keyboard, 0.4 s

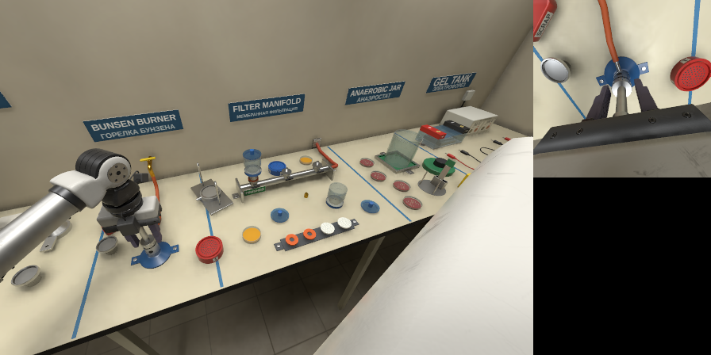R -300 463 323, 0 100 1, 96 0 27, 43. Base. Camera 535, 0 63 78, 100 0 0

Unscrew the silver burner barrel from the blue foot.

> x19
